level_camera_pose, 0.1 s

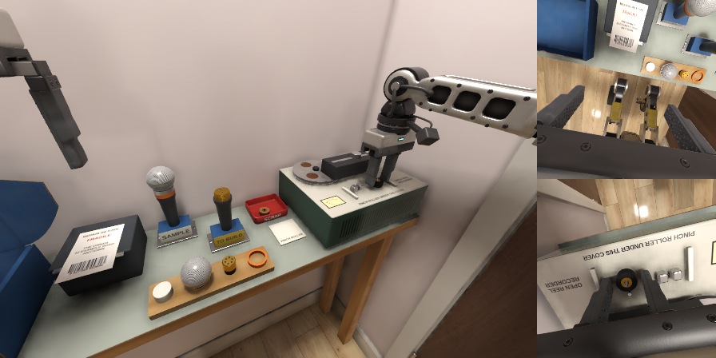R 268 250 438, 0 100 0, -91 0 -41, 40. L -255 84 172, 0 100 0, 92 0 39, 110. Base. Camera 1134, 0 50 87, 100 0 0
R567563359500600500409500459040 L436521293500600500592500539110 B500500500

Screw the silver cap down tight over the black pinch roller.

R567555360500600500413500451040
